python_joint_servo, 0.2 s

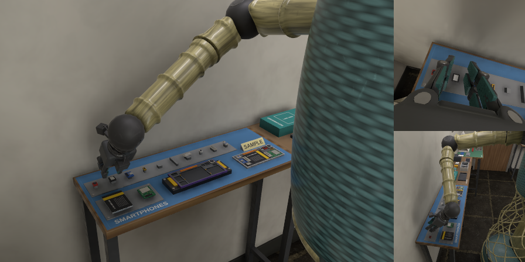R joints 81 22 64 105 35 81 120, 741 -5 55, 60 -21 -77, -33 -94 0, 32. Torso joints 814. Camera -2 550 636, 54 -70 -46, -78 -62 2
arm.servo_j([1.414, 0.380, 1.120, 1.826, 0.615, 1.417, 2.086])
arm.gripper.move(0.032)
torso.move(0.814)

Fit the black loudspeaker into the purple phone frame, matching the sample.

arm.servo_j([1.413, 0.378, 1.120, 1.822, 0.614, 1.416, 2.086])
arm.gripper.move(0.026)
